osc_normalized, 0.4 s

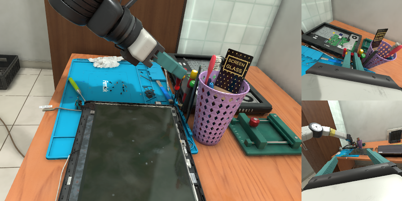R 562 -24 256, 30 95 -7, 95 -30 1, 110. L 802 684 117, 44 70 -57, 85 -53 0, 11. Camera 1041 243 343, -48 69 -54, 77 62 12

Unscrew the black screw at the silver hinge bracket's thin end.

[0.003, -0.001, -0.002, 0.000, 0.000, 0.000, -1.00, 0.005, -0.008, 0.023, 0.003, -0.007, 0.325, 1.00]
